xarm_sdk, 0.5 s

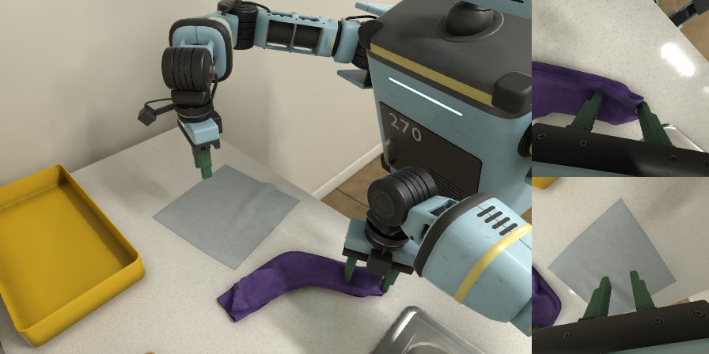R 541 -173 1025, 0 0 -100, -1 -100 0, 30. L 363 150 924, 3 -4 -100, -69 73 -5, 55. Base. Camera 694 385 1463, -36 -68 -64, -88 48 0
right.set_servo_cartesian([540.6, -173.2, 1025.3, -179.8, 0.0, -0.5])
right.set_gripper_position(232)
left.set_servo_cartesian([362.9, 150.0, 924.0, -177.0, -0.1, -136.7])
left.set_gripper_position(422)
base.move(0.0, 0.0, 0.0)

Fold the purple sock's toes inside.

right.set_servo_cartesian([541.4, -173.3, 1025.3, -179.8, 0.0, -0.5])
left.set_servo_cartesian([376.2, 135.6, 920.1, -176.7, 0.0, -136.6])
left.set_gripper_position(242)
base.move(0.2, 0.0, 0.0)
